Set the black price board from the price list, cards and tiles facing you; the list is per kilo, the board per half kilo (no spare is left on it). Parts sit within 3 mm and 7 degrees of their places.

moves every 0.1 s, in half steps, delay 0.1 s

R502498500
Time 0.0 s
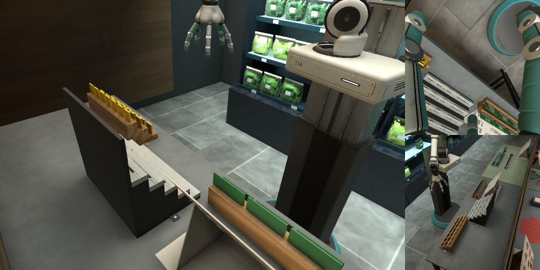C533 R508567512500600500554500416158t500410647i585472647m553573647r447573647l415472647e584445478

B501496501
B503487505
B507475511
B510463516
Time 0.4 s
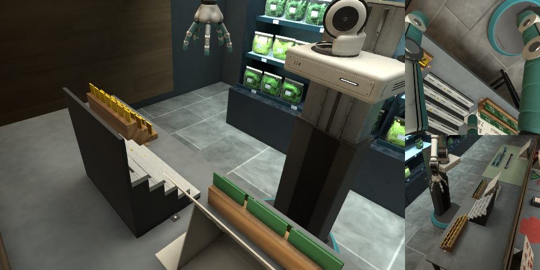C533 R506566513500600500555500416158t500410647i585472647m553573647r447573647l415472647e583445480

B513453519
R495502503 B515446522
B516442525
B517440526
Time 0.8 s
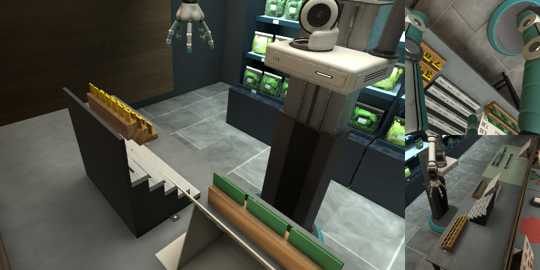C533 R487566521500600500560500420158t500410647i585472647m553573647r447573647l415472647e567445491

B517441525
B516444523
B513451521
B511459517
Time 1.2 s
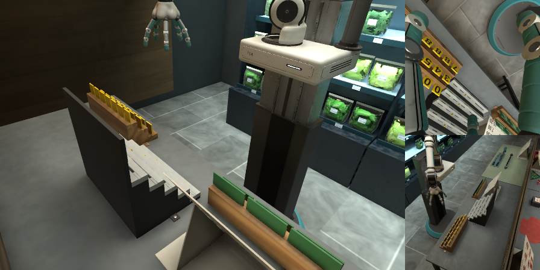C533 R463567528500600500566500425158t500410647i585472647m553573647r447573647l415472647e546445504

B508470513
B505482508
hold
hold
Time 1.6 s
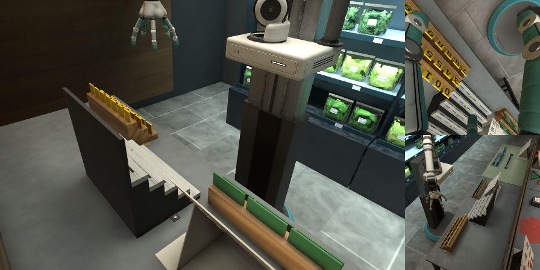C533 R453567530500600500568500427158t500410647i585472647m553573647r447573647l415472647e535445510

hold
hold
hold
hold
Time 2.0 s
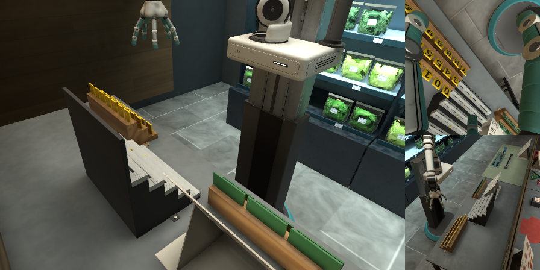C533 R454566530500600500568500427158t500410647i585472647m553573647r447573647l415472647e534445510

hold
hold
hold
R502504501
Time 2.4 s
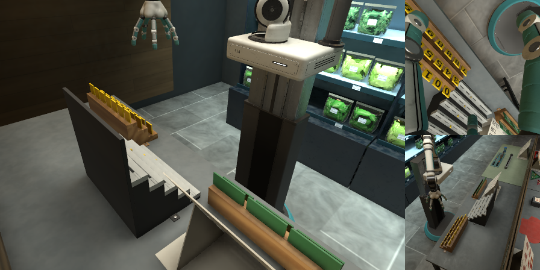C533 R453566530500600500568500427158t500410647i585472647m553573647r447573647l415472647e534445510

R502514501e500516500
R500526500e502530501
R500538500e500540500
R502548501e496542501
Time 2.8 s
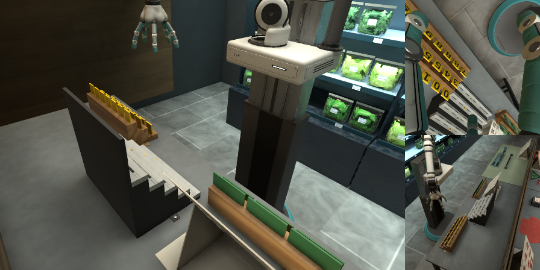C533 R453570530500600500568500427158t500410647i585472647m553573647r447573647l415472647e534449510

R503550499e496542501
R502542501e498540499
R502538501e500540500
R502538501e500540500
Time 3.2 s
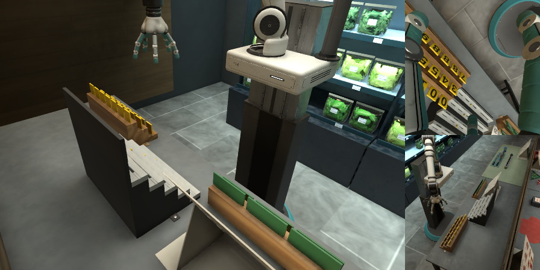C533 R453581530500600500568500427158t500410647i585472647m553573647r447573647l415472647e533458510

R501538498e500540500
R501538498e500540500
R502538501e500540500
R502536501e502540501
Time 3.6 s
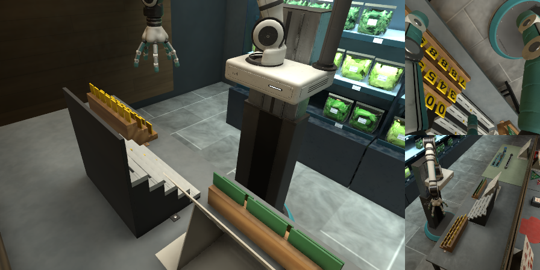C533 R453589530500600500568500427158t500410647i585472647m553573647r447573647l415472647e533466510

R502538501e500540500
R502538501e500540500
R502538501e500540500
R502532501e504538499
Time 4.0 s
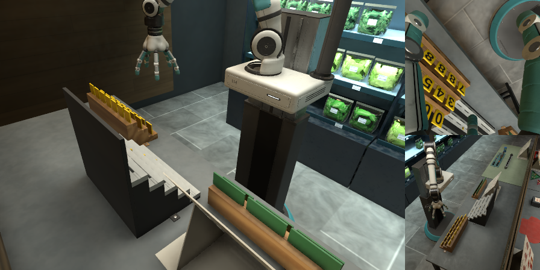C533 R453599530500600500568500427158t500410647i585472647m553573647r447573647l415472647e533475510

R500520500e507532498
hold
hold
R503498499
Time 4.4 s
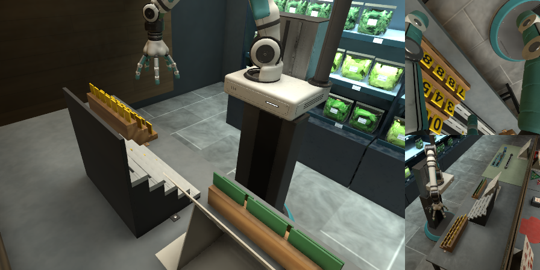C533 R453602530500600500568500427158t500410647i585472647m553573647r447573647l415472647e534482510

hold
hold
R512500485500502500500t500502500i498501500m499498500r501498500l502501500
R523502466500504500500t500506500i494502500m497495500r503495500l506502500
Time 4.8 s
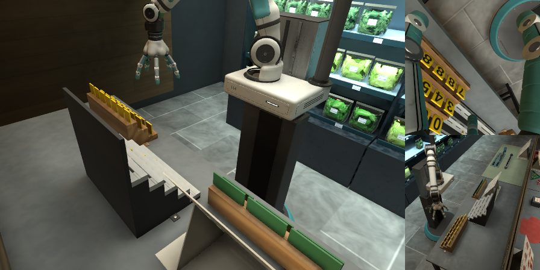C533 R454602529500600500568500427158t500410647i585472647m553573647r447573647l415472647e534481510

R532502446500508500500t500509500i492503500m495493500r505493500l508503500
R542504432498510499500t500510500i491503500m494492500r506492500l509503500
R550504420497512501500t500509500i490503500m494492500r506492500l510503500
R555502414497514501500t500507500i490503500m494492500r506492500l510503500
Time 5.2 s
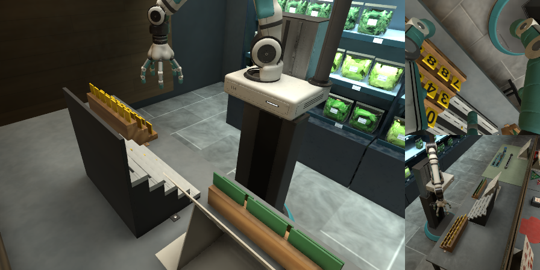C533 R461603517500600500563500422142t500421647i575476647m547564647r453564647l425476647e540479507

R558502410498516499500t500505500i490503500m494491500r506491500l510503500
R558502410496518499500t500505500i490503500m494491500r506491500l510503500
R558500410496520499500t500506500i490503500m493491500r507491500l510503500
R558500410496520499500t500507500i490503500m493491500r507491500l510503500
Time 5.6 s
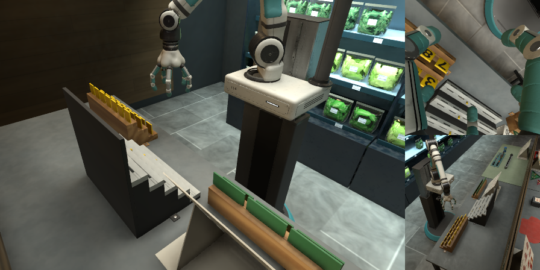C533 R474604497500600499553499415120t500429647i563479647m539553647r461553647l437479647e551477503

R556500410496522501500t500508500i489504500m493491500r507491500l511504500
R556500410496522501500t500509500i489504500m493491500r507491500l511504500
R558500410496522499500t500509500i489504500m493491500r507491500l511504500
R556500410496524499500t500509500i489503500m493491500r507491500l511503500
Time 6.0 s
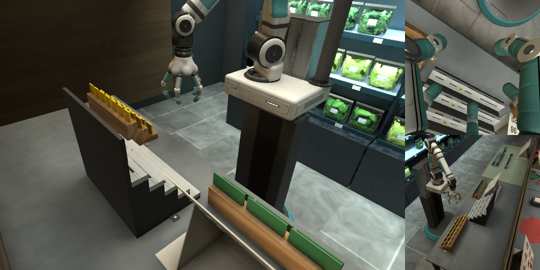C533 R486604477499600497538498408096t500439647i551484647m531543647r469543647l449484647e561476503

R557500408494526498500t500508500i489503500m493490500r507490500l511503500
R557500408494526498500t500509500i489504500m493490500r507490500l511504500
R558500410496526499500t500510500i489504500m493490500r507490500l511504500
R558498410496526501500t500511500i489504500m493490500r507490500l511504500
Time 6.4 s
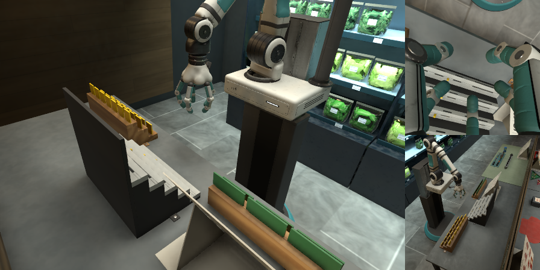C533 R499604457498600496520496402070t500450647i538488647m523532647r477532647l462488647e564476504

R556498410494526500500t500511499i488504499m493490499r507490499l512504499
R554500409494526498500t500511499i492503499m496495499r504495499l508503499
R556500410494526498500t500511500i494502500m496495500r504495500l506502500
R557500408494526498500t500511500i496501500l504501500
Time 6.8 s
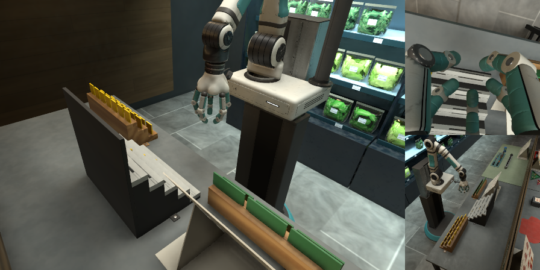C533 R512604437496600494500494400045t500464646i526492646m516522647r484522647l474492646e562476503

R557498408496526499500t500511500m498497500r502497500
R554498409496528499500t500505498i491503496m495492496r506492496l509503496
R554500409494528498500t500501500i499500500m499499500r501499500l501500500
R557500408494526498500t500502500
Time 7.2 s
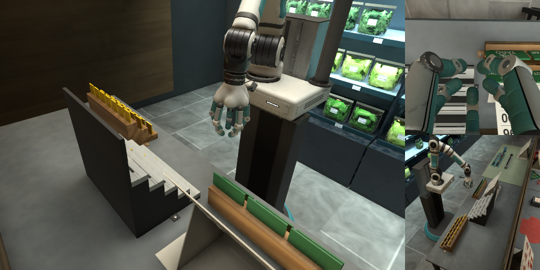C533 R523604420495600494482493402031t500474646i522493646m513518646r487518646l478493646e559477495

R557500408496524501500t500505499i495501498m497496498r503496498l505502498
R556502410496524501500t500513494i484505491m490486491r510486491l516505491
R556502410494526498500t500500501i502500501m501502501r498502501l498500501
R554502409496524499500m505506503r495506503
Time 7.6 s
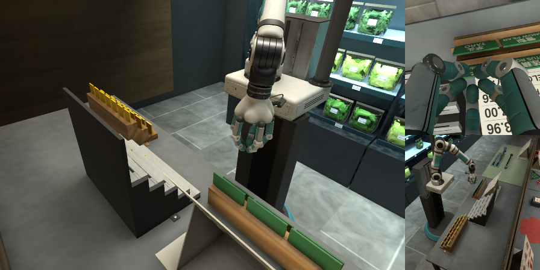C533 R537605397493599492461490408013t500482643i512496641m507510642r493510642l488496641e558479483

R554502409496522499500l490497505
R555504407496522499500t500498501
R554504409496522499500
R554506409496520501500
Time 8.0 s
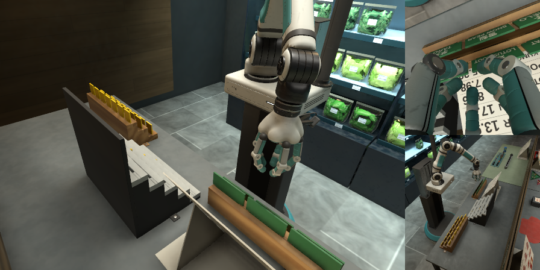C533 R549606377492599492446489417030t500476647i522493647m514518646r486518646l478493646e559484468

R554508411496520501500
R554510411496518499500
R553514413496516499500
R548518415496514499500
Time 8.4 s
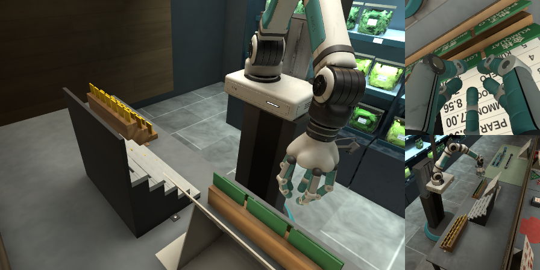C533 R561608357490599491434487426031t500476647i522493647m514519646r486519646l478493646e563492452

R540524425498512499500
R531528439497510501500
R517528459496506501500
R506524479496504499500
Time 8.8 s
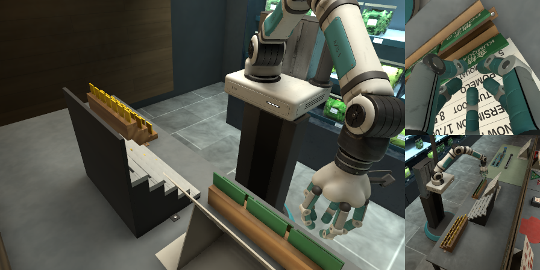C533 R568613342489599492428487431031t500476647i522493647m514519646r486519646l478493646e568504439

R500514494498502499500
hold
hold
hold
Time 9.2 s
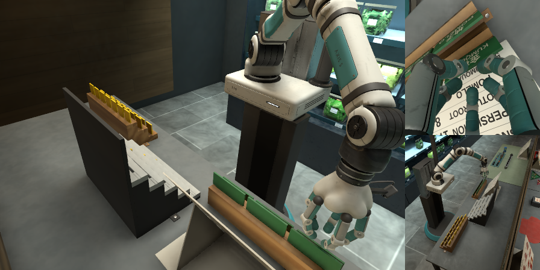C533 R569617339489599491427486433031t500476647i522493647m514519646r486519646l478493646e568508436

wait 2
R499494504
hold
R501496504
R501498504
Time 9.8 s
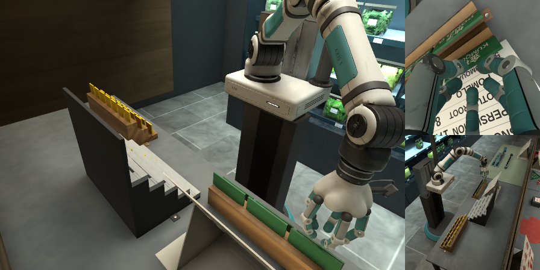C533 R569617339489599491427486433031t500476647i522493647m514519646r486519646l478493646e568508436

hold
R499500504
R498510506
R497522508
R500528506
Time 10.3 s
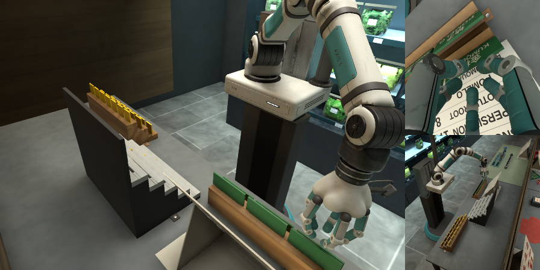C533 R569618339490599491427486433031t500476647i522493647m514519646r486519646l478493646e568508436

R501526504
R501524503
R499520502
R499516502
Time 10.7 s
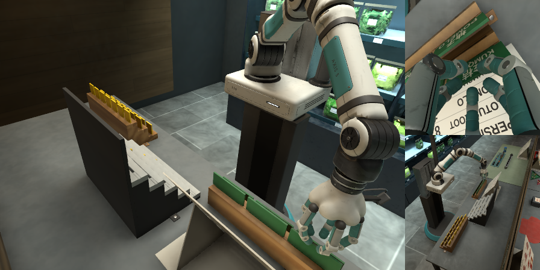C533 R569624340489599491427486433031t500476647i522493647m514519646r486519646l478493646e568510434

R501512504t500502500i498500500m499499500r501499500l501500500
R501508504t500505500i495501500m497497500r503497500l504501500
R501504503t500505500
R499502502t500505500i495502500m497496500r503496500l505501500
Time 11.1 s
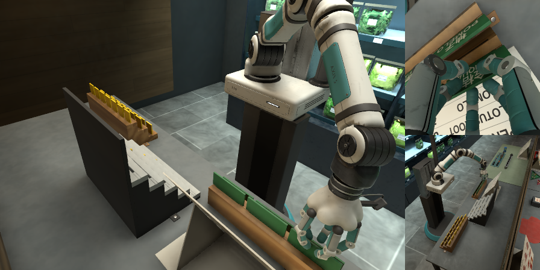C533 R569627340489599491427486433028t500478647i521493647m513518646r487518646l479493647e568511433

Rt500505500i495502500m497496500r503496500l505501500
Rt500505500i495502500m497496500r503496500l505502500
Rt500505500i494502500m497496500r503496500l505502500
Rt500505500i494502500m500499500r500500499l505502500
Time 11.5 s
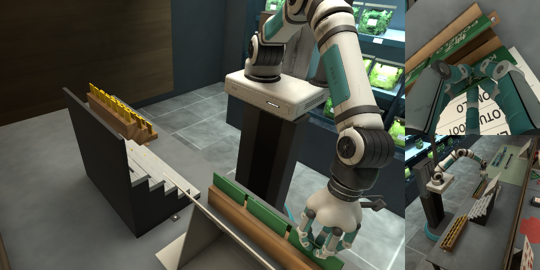C533 R568628340489599491427486433017t500485647i516495647m510514647r490514647l484494647e568512432

Rt500505500i493503499r499500499l506502499
Rt500505499i493503498r499500499l506503499
R501496504t500506500i491504501l507503499
R501490504t500506499m500499499l508503500
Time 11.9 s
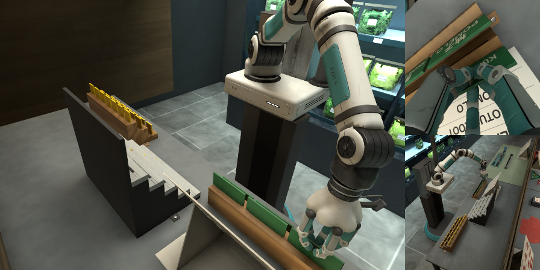C533 R569628340490599491427486433015t500490647i512496648m510515648r490515647l488496648e568512432

R501484503t500505499i491503499m499497499l509503501
R499476502t500505496i489503492m496493496r503494497l508502494
R501468504
R508458514
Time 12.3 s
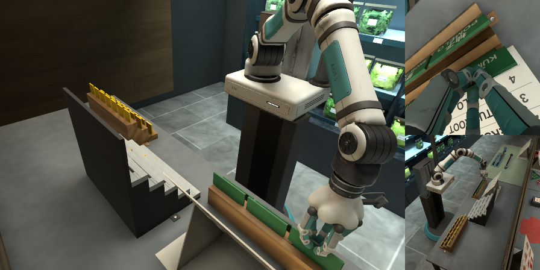C533 R569625340490599491427486433015t500491648i510497652m509516648r490516647l490497651e568510433

R518450526t500504497i491503494l506502495
R518436543
R511424557i492503495
R496420569501500498500i492504495
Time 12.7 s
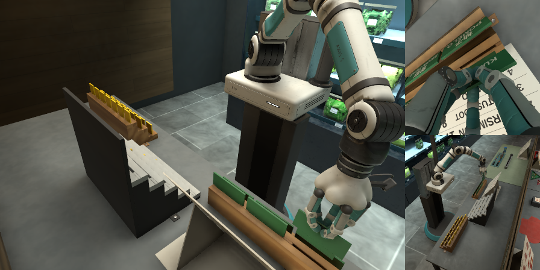C533 R571617343490599490427486433012t500491647i509497649m509514647r491514646l489497648e569503440

R481424576t500503498
R460434581
R446446583l506503497
R436458581i493504496
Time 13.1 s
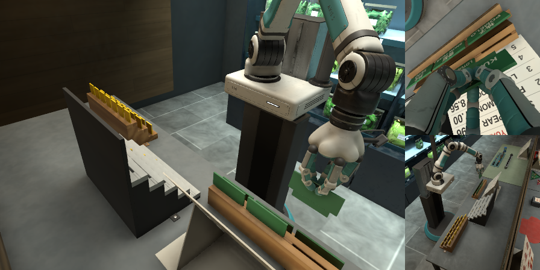C533 R568599360490599490427486433013t500491646i510497649m509514646r491514646l490497648e566489457

R428468580t500503498l505503497
R423478578503500499500l505503496
R417486576
R414494573
